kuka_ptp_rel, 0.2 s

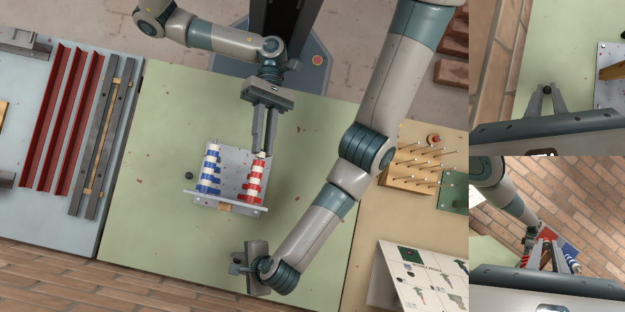R joints 11 17 -77 119 -83 -74 48, 470 17 247, 98 9 18, -1 -87 50, 22. L joints 51 3 -40 45 48 -74 -52, 763 19 30, 10 -36 -93, -96 -27 0, 21. Torso joints 845. Base. Camera 594 -15 1166, -10 -3 -99, -22 98 -1

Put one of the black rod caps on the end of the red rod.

R: PTP_REL {A1 0.24, A2 -0.04, A3 0.29, A4 -0.23, A5 0.31, A6 0.26, A7 0.10}
R: GRIP(0.0)
L: PTP_REL {A1 -4.64, A2 4.38, A3 1.50, A4 12.09, A5 -0.60, A6 0.39, A7 4.34}
L: GRIP(0.0)
